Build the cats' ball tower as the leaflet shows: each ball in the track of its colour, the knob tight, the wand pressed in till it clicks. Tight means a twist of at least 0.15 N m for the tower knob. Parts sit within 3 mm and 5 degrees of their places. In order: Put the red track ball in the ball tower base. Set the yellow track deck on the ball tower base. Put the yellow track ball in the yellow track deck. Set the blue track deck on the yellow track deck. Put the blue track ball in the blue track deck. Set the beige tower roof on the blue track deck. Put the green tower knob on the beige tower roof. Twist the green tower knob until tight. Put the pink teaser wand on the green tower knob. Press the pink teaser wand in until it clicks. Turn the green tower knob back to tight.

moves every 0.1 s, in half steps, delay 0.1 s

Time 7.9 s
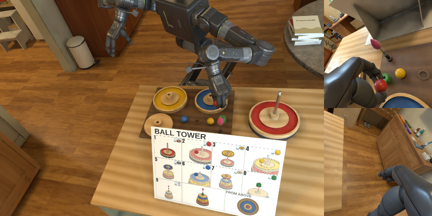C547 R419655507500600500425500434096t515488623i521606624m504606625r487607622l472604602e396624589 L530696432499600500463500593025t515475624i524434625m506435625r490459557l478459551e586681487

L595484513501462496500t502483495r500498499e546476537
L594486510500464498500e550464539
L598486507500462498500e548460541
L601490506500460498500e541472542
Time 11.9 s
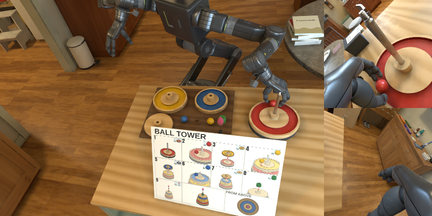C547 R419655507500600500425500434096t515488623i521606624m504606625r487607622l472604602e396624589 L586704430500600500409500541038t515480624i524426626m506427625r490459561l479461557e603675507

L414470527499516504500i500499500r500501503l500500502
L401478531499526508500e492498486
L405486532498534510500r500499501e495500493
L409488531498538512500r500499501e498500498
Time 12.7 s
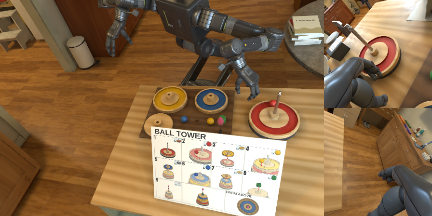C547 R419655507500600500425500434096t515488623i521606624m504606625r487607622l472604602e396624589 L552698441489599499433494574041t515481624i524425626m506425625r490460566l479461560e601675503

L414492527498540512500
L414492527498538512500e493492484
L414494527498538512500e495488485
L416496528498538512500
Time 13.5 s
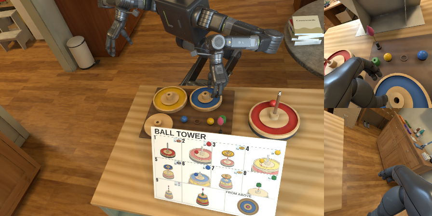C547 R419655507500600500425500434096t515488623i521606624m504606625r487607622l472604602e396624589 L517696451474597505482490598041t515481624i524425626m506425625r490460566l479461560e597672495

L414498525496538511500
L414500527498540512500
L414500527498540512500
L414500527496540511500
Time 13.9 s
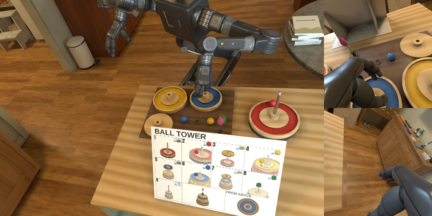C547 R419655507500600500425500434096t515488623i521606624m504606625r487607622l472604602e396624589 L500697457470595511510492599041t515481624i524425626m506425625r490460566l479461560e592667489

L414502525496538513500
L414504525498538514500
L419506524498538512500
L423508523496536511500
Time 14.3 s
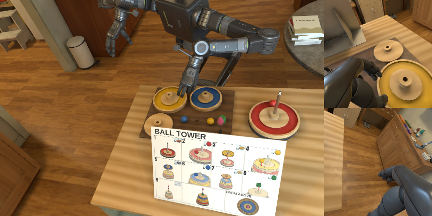C547 R419655507500600500425500434096t515488623i521606624m504606625r487607622l472604602e396624589 L482698462466592518536495593041t515481624i524425626m506425625r490460566l479461560e586660482

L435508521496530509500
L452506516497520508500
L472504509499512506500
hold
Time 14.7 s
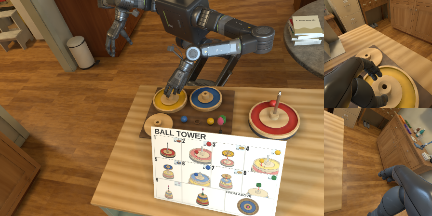C547 R419655507500600500425500434096t515488623i521606624m504606625r487607622l472604602e396624589 L471699465465591522553500585041t515481624i524425626m506425625r490460566l479461560e580655478

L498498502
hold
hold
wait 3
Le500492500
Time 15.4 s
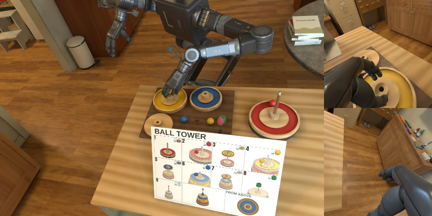C547 R419655507500600500425500434096t515488623i521606624m504606625r487607622l472604602e396624589 L470700465464590523554500584041t515481624i524425626m506425625r490460566l479461560e580655478

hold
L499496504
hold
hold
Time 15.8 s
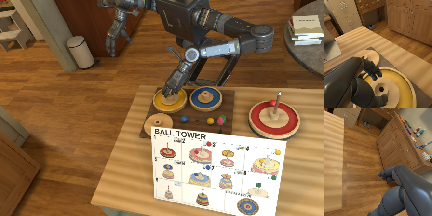C547 R419655507500600500425500434096t515488623i521606624m504606625r487607622l472604602e396623590 L470700465464590523554500584041t515481624i524425626m506425625r490460566l479461560e580654478

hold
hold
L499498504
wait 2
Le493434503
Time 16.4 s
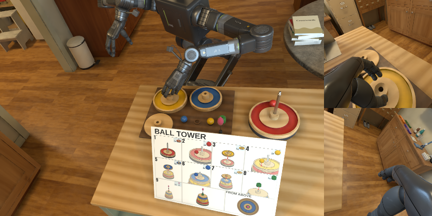C547 R419655507500600500425500434096t515488623i521606624m504606625r487607622l472604602e396623590 L470700466464590523554500584041t515481624i524425626m506425625r490460566l479461560e580654477

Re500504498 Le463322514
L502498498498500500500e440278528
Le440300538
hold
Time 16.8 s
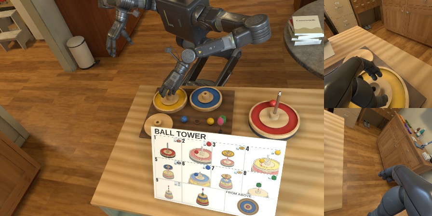C547 R418655507500600500424500434096t515488623i521606624m504606625r487607622l472604602e396624589 L466702468465590525557500582041t515481624i524425626m506425625r490460566l479461560e571631478

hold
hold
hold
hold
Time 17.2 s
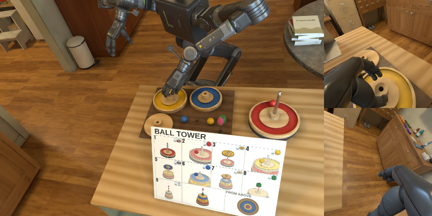C547 R419655507500600500425500434096t515488623i521606624m504606625r487607622l472604602e396624589 L470699465464590523554500584041t515481624i524425626m506425625r490460566l479461560e571621482

L500510502
L502520502
L502530502
L502530502t500497500i500503500m500503500
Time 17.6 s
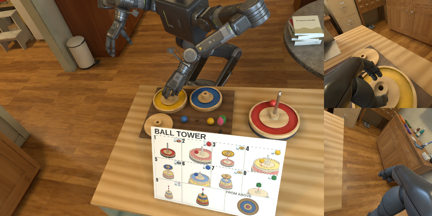C547 R419655507500600500425500434096t515488623i521606624m504606625r487607622l472604602e396624589 L470703465464591523554500584041t515481624i524425626m506425625r490460566l479461560e571625480

L502528502t500495500i500506500m500505500
L502520502t500495500
L500512502t500496500i500506500m500505500
L499506504t500496500i500501500m500499500
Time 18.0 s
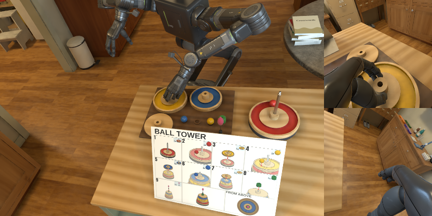C547 R419655507500600500425500434096t515488623i521606624m504606625r487607622l472604602e396624589 L470708465464591523554500584031t515476624i524431626m506430625r490460566l479461560e572630478

Lt500501500i500502500m500501500e492494499
L501500504500500498500t501488497i499507498m500506498r500500499l500500499
L500498502t502476493i498514496m499513496r500500497l501500497
Lt503467487i497518494m499517493
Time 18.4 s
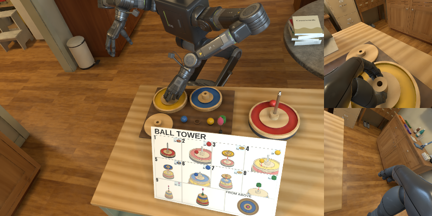C547 R419655507500600500425500434096t515488623i521606624m504606625r487607622l472604602e396624589 L470709465465591523554500584028t515475624i524432625m506431625r490460564l479461559e570629478

Lt503468488m499515494r500500497l501499497
L502486502t504468488i498518495m500515495r500500497
L504468501r500500497l500500498
L515446495500498502500r500500497l500500498
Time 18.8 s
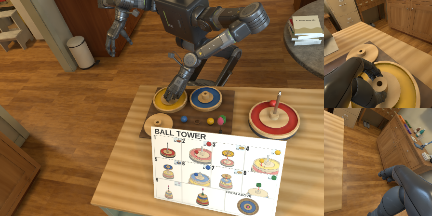C547 R419655507500600500425500434096t515488623i521606624m504606625r487607622l472604602e396624589 L470707465465591523554499584026t515474624i525432626m506433625r490460561l479460555e570627479

L537428486500492500500
L561420476500482500500r500499497l500499498
L574420470500472500500
L579428467500464500500
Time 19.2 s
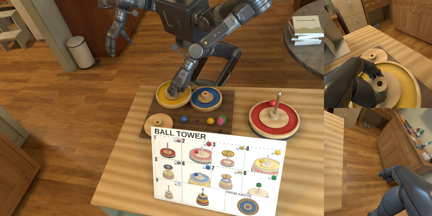C547 R419655507500600500425500434096t515488623i521606624m504606625r487607622l472604602e396624589 L481693460462591519544500590026t515474624i525433626m506433625r490459557l479459553e576611493

L579434467500460500500i496518494r499499499l500499498e530450584
L579438467500458498500e547486569
L579442467500458498500e554506560
L581444468500458498500m500514494r500499499e554518552
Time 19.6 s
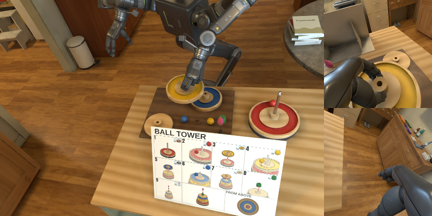C547 R419655507500600500425500434096t515488623i521606624m504606625r487607622l472604602e396624589 L496680453458590508518500598026t515474624i524432626m506433625r490458557l478458551e585606507

L581448468500458498500e547520547
L583448466498456498500e541522542
L583450466498458498500e537526533
L584454464500458498500e534530524
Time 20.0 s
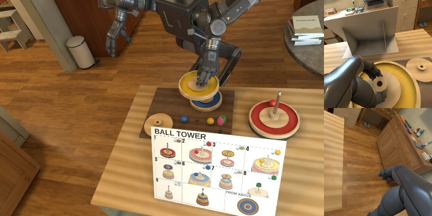C547 R419655507500600500425500434096t515488623i521606624m504606625r487607622l472604602e396624589 L510672446458591497492500600026t515474624i524432626m506433625r490458556l478458551e592609515

L584458464500458500500e527524521
L586460462500458500500e522522516
L588460463500456498500e516516513
L588464463500458498500
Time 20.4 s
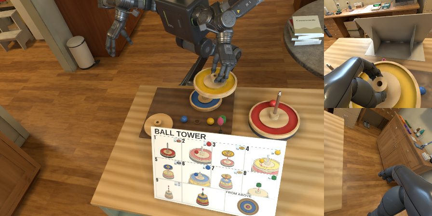C547 R419655507500600500425500434096t515488623i521606624m504606625r487607622l472604602e396624589 L530664437461591484461499592026t515474624i524432626m506433625r490458556l478458551e599615520

L586468460498458498500e505506505
L588472461498458498500e507512497
L588478461500458500500
L590482461500456500500
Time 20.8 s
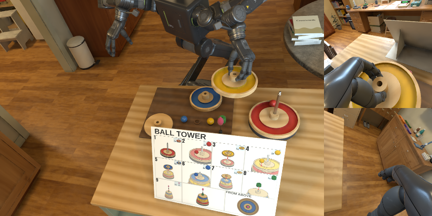C547 R419655507500600500425500434096t515488623i521606624m504606625r487607622l472604602e396624589 L547659429467591474437499577026t515474624i524432626m506433625r490458556l478458551e600617521

L590484461500456498500
L588490461498458498500
L588496461498458498500
L586502460500460500500
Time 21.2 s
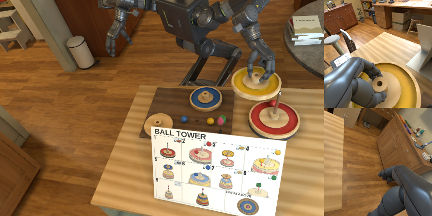C547 R419655507500600500425500434096t515488623i521606624m504606625r487607622l472604602e396624589 L566658420476591465417500556026t515474624i524432626m506433625r490458556l478458551e598614519

L580506463500462500500
L568508471500468500500
L550506480498476498500
L528502489498486498500
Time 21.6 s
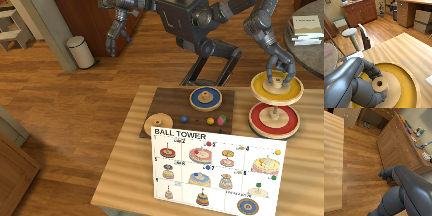C547 R419655507500600500425500434096t515488623i521606624m504606625r487607622l472604602e396624589 L580660413484591461407499536026t515474624i524432626m506433625r490458556l478458551e596615514

L511498498498492500500
L502496502
hold
hold
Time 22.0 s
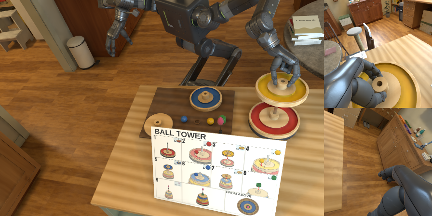C547 R419655507500600500425500434096t515488623i521606624m504606625r487607622l472604602e396624589 L582660413486591460406500533026t515474624i524432626m506433625r490458556l478458551e595615514

L500496502502500498500
L499498504
L499500504505500497500
L499500504
L497500504503500496500
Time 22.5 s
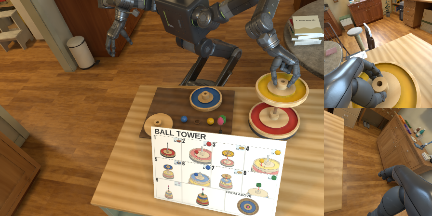C547 R419655507500600500425500434096t515488623i521606624m504606625r487607622l472604602e396624589 L582661413487592463405500533026t515474624i524432626m506433625r490458556l478458551e595614513

L499502504502500498500
L499508504
L500514502
L500518502
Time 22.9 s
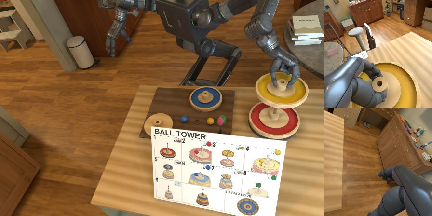C547 R419655507500600500425500434096t515488623i521606624m504606625r487607622l472604602e396624589 L582663413488592464405501533026t515474624i524432626m506433625r490458556l478458551e595615512

L500520502
L499530504
L499542504
L499554504
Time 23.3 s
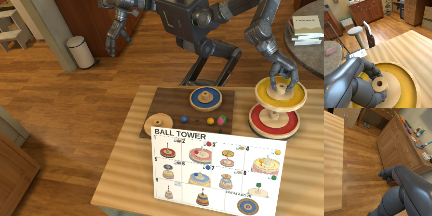C547 R419655507500600500425500434096t515488623i521606624m504606625r487607622l472604602e396624589 L582669413488592464405501533026t515474624i524432626m506433625r490458556l478458551e595616511

L500560502
L499564504
L499562504
L499560504
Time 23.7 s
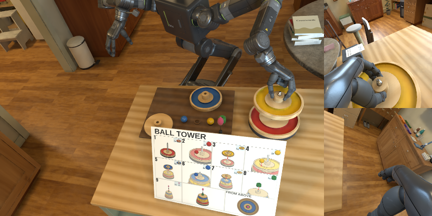C547 R419655507500600500425500434096t515488623i521606624m504606625r487607622l472604602e396624589 L582682413488592464405501533026t515474624i524432626m506433625r490458556l478458551e596620509

L499556504
L499544504
L500530502t502476492i498514496m500511496
L500514502t500492498i499505499m500504499
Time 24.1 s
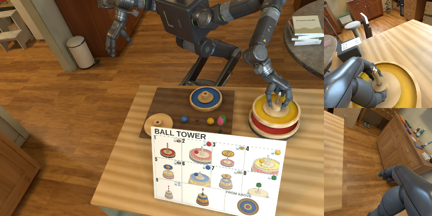C547 R419655507500600500425500434096t515488623i521606624m504606625r487607622l472604602e396624589 L582693413488592464406501533026t515474624i524432626m506433625r490458556l478458551e596623506

L499504504t500501500i500499500m500499500
L499500504t500501500
Lt500501500i500498500m500498500
Lt500502500i500498500m500498500
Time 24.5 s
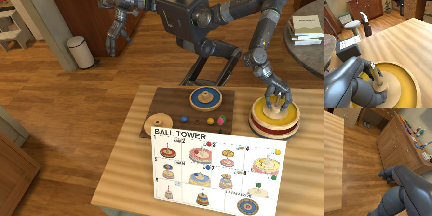C547 R419655507500600500425500434096t515488623i521606624m504606625r487607622l472604602e396624589 L582694413488592464405501533031t515476624i524430626m506431625r490458556l478458551e596623506

Lt500506500i500495500m500494500r500501501l500501501
Lt500508500i500493499m500489500r500503503
Lm500488500r500502506l501502505
Lt500503500i500497500m500491500l501501504
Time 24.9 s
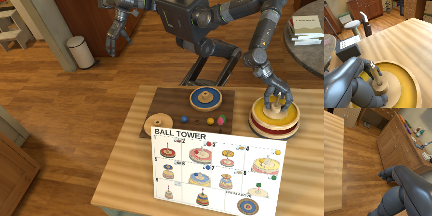C547 R419655507500600500425500434096t515488623i521606624m504606625r487607622l472604602e396624589 L581694413488592464405501533046t515483624i524423625m506422625r490460559l478460553e596623505

L500488502m501494500r500500503
L500472502m501497500r500500502l500500502e497486506
L499456518500504498500t501495500i500505500m500505501r500500504l500501504e498474522
L494448546503510496500t501499500i500501500m500504501
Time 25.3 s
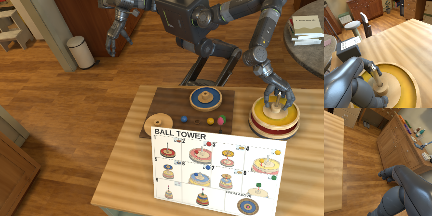C547 R419655507500600500425500434096t515488623i521606624m504606625r487607622l472604602e396624589 L582690414488593464406501533048t515483624i524424626m507418625r490460564l478461557e596620507

L480456566503518494500t501491499i500505499m500504500r500500501l501500501
L463474569505528493500t500499500i500502500m500502500r500500501l500500501
L447496560508534491500t500499500m500505500
L437510546508536491500m500505500l500500501
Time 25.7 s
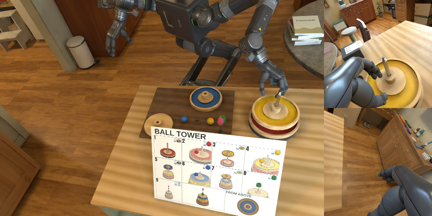C547 R419655507500600500425500434096t515488623i521606624m504606625r487607622l472604602e396624589 L575685426487594469413504549039t515479624i524427626m507423626r490460566l478461559e597614518

L429516534508536491500t500495499i500504499m500503499l501500500
L426518526508538491500t501484497i499508498m500506498r500500497l501499498
L424520517508538489500t500501501i500499500m500501500r500499500l501500500
L423522509508536489500r500500501l500500501
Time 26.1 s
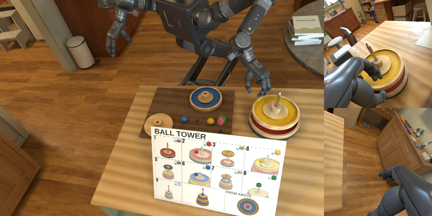C547 R419655507500600500425500434096t515488623i521606624m504606625r487607622l472604602e396624589 L561689432487597478429507570025t516470623i523432624m507429624r490460565l479461559e596614516

L423524501508536491500
L424522495508536491500
L424522491508536491500
L423522486508536491500
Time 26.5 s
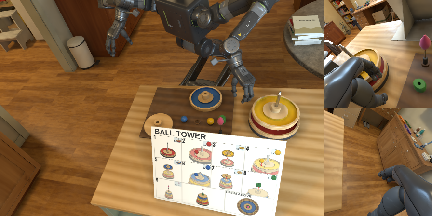C547 R419655507500600500425500434096t515488623i521606624m504606625r487607622l472604602e396624589 L546694431490598486448507585037t515479625i524427625m507427625r490460566l479461560e594618507

L424522482508536491500
L425520479508538491500
L427520475506536491500
L428520473506536491500
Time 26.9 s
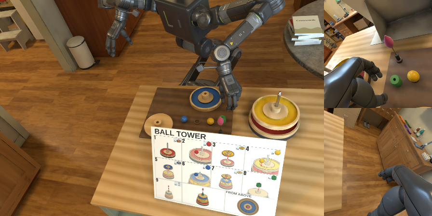C547 R419655507500600500425500434096t515488623i521606624m504606625r487607622l472604602e396624589 L531699427494600494472504596037t515479625i524427625m507427625r490460566l479461560e590626495

L432518472506534491500
L436516472506534491500
L447512476505528493500
L462508483503520496500
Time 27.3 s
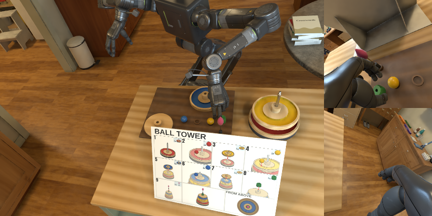C547 R419655507500600500425500434096t515488623i521606624m504606625r487607622l472604602e396624589 L519703422499600499493501600037t515479625i524427625m507427625r490460566l479461560e587636487

L477504490500512498500e493536484
Le495514493
L498496502500500500500
L500494502
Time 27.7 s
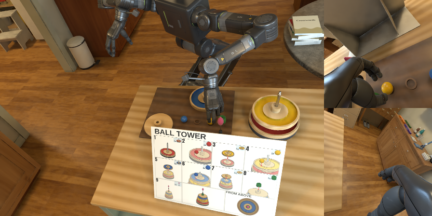C547 R419655507500600500425500434096t515488623i521606624m504606625r487607622l472604602e396624589 L516704420500600500500500600037t515479625i524427625m507427625r490460566l479461560e585645483

hold
L502500502
L500510502
L499520504
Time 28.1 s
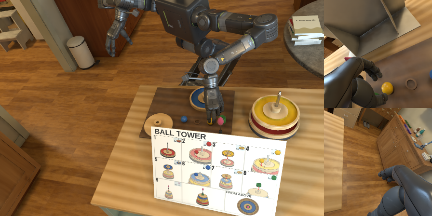C547 R419655507500600500425500434096t515488623i521606624m504606625r487607622l472604602e396624589 L516704420500600500499500600037t515479625i524427625m507427625r490460566l479461560e585645482

L497530504
L497530504t500495500i500503500m500502500
L499528504t500493500i500505500m500505500
L502520502i500505500
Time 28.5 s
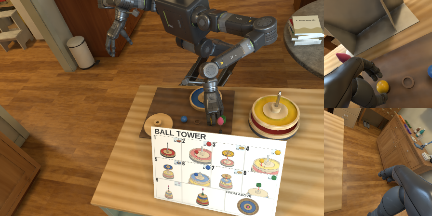C547 R419655507500600500425500434096t515488623i521606624m504606625r487607622l472604602e396624589 L515711420500600500500500600031t515475625i524430625m507429625r490460566l479461560e584648482

L500512502i500505500m500505500
L500504502t500499499i500502500m500505500
L500502502t500494498m500501499r500500499l500500499
Lt501486497i499504499m500503499r500500497l500500498
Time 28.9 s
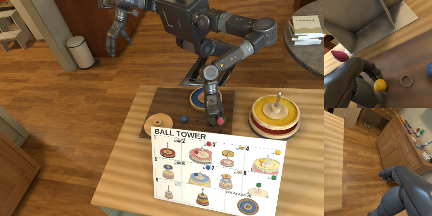C547 R419655507500600500425500434096t515488623i521606624m504606625r487607622l472604602e396624589 L515713420500600500499500600028t515475625i524433626m507433626r490460566l479461560e584649481

Lt501480495i499507498m499506497l501500497
Lt502481495i499508498m499507498r500500497
Lr500500497l501499497
L502488500r500500497
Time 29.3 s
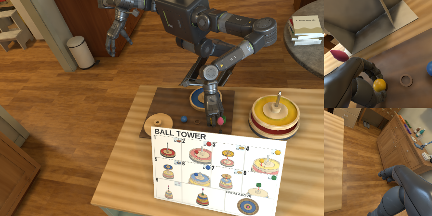C547 R419655507500600500425500434096t515488623i521606624m504606625r487607622l472604602e396624589 L515713420500600500500500600025t515473624i524433625m506433625r490460562l479461556e584649481

L502472502r500500497l500500498
L511454508r500500497l500500498
L531440522500496500500
L557436534498490500500t501483495m500508497r500499498l500499498
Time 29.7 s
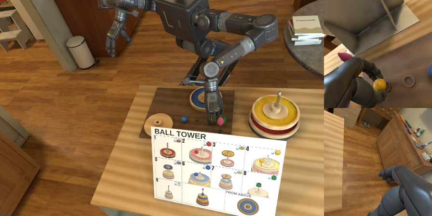C547 R419655507500600500425500434096t515488623i521606624m504606625r487607622l472604602e396624589 L518706421500600500499500600025t515472624i524433625m506432625r490460559l479460554e585640484

L577442544500482500500
L593452547500478500500
L600460544502476500500r499499499l500499499
L601466540500476500500
